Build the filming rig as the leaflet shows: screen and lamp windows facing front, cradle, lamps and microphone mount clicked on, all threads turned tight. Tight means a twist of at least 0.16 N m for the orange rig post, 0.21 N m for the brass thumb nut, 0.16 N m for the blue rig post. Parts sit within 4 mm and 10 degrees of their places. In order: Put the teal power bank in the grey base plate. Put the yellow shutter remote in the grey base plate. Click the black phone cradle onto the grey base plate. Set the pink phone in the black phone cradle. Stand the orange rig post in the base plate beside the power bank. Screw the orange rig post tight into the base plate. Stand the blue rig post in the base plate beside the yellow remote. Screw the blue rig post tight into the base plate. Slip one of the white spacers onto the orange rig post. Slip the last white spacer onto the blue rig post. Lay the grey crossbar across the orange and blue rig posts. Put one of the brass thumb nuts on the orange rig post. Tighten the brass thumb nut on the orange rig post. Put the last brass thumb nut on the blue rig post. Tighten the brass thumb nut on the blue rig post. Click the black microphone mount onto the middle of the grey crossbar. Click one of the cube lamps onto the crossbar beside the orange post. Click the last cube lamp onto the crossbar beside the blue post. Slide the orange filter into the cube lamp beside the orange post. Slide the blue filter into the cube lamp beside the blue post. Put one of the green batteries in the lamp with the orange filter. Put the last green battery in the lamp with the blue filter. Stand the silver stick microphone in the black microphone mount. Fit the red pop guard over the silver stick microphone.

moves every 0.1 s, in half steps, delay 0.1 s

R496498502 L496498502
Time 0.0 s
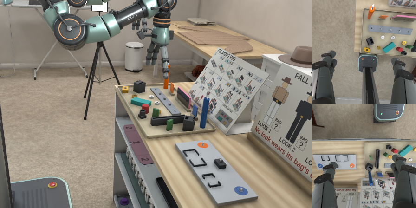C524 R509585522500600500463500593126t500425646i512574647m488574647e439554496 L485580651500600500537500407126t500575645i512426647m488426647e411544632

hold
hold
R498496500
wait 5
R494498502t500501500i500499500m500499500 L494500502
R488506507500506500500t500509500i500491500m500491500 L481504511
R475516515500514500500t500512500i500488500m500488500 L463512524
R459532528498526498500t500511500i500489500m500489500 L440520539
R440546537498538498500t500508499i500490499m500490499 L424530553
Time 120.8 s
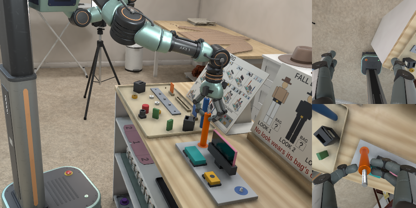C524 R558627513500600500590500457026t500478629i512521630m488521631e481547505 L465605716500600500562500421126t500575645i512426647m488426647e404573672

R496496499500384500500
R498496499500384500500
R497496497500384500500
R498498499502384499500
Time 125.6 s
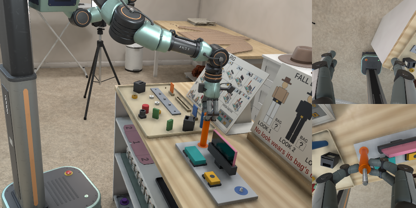C524 R558627513501600499514498401016t500483629i512517631m488516631e481546504 L465605716500600500562500421126t500575645i512426647m488426647e404573672

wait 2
R496496499t500513493i500488494m500488494
R495498497501504502500t500502499i500498499m500498499
R495498495501506502500t500499500i500501500m500501500
Rt500497500i500503500m500503500
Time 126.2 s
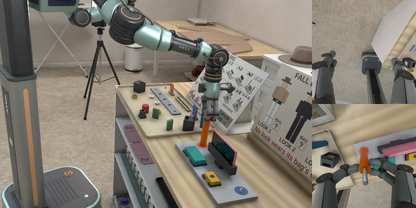C524 R558627513500600499513499401017t500482629i512517631m488516631e481547504 L465605716500600500562500421126t500575645i512426647m488426647e404573672

R495498497t500496500i500504500m500505500
Rt500496500i500505500m500506500
Rt500497500i500503500
Ri500501500
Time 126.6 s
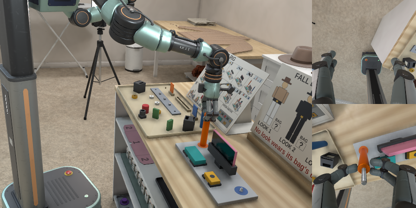C524 R558627512500600499512499401026t500478630i512522631m488521631e481547504 L465605716500600500562500421126t500575645i512426647m488426647e404573672

hold
hold
hold
hold
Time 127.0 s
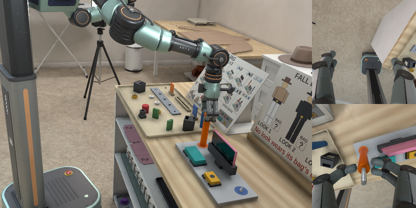C524 R558627512500600499512499401028t500477630i512522631m488522631e481547504 L465605716500600500562500421126t500575645i512426647m488426647e404573672

hold
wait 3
R497484503
R498470501
R498448499502500499500
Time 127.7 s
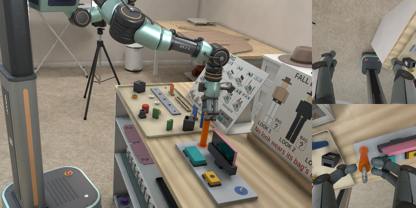C524 R558624513500600499512499401028t500477630i512522631m488522631e481544503 L465605716500600500562500421126t500575645i512426647m488426647e404573672

R497434503502496499500
R497432511502484499500
R498438521502472499500
R499450534500456500500
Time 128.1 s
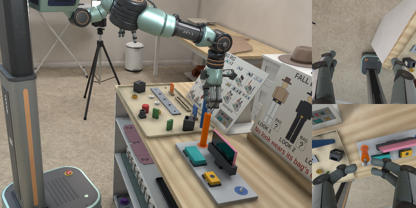C524 R558611515501600500523500403028t500477630i512522631m488522631e482531498 L465605716500600500562500421126t500575645i512426647m488426647e404573672

R499468542500444500500i500501500
R502486551500432500500
R503498555500424500500t500499500m500501500
R503504557500420500500
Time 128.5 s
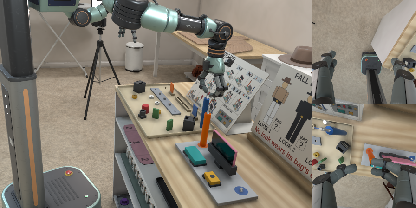C524 R559608525500600500566500424029t500476630i512523631m488522631e483537501 L465605716500600500562500421126t500575645i512426647m488426647e404573672

R503504557500420500500t500499500i500501499
R503506562500420500500
R502504560500420500500t500499500m500501500
R503504557500420500500
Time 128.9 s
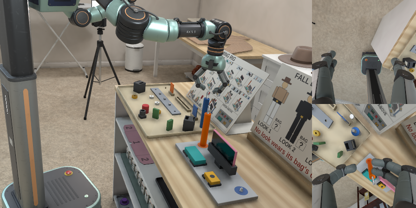C524 R561609538500600500597500474031t500476629i512524630m488523631e485549510 L465605716500600500562500421126t500575645i512426647m488426647e404573672

R503504557500420500500t500499500i500501500
R502504553499426498500
R503504549499432498500m500501499
R501506541500444500500
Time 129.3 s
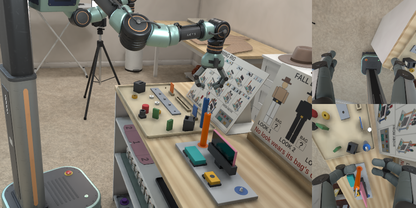C524 R562611550501600500596499529032t500475629i512524630m488524631e487556520 L465605716500600500562500421126t500575645i512426647m488426647e404573672

R500510529500460500500
R499510519500474500500
R498506509500486500500
R497502503500494500500
